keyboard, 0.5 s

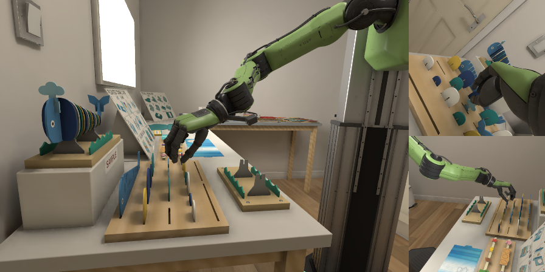R -58 153 530, -39 92 4, -76 -30 -57, 14, tips 15 32 125, 24 61 125, 6 61 125, -10 40 66. Base. Camera 250, 1 18 98, 100 -3 0

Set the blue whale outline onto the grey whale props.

> a89 r17 s18 e21 l5 x1
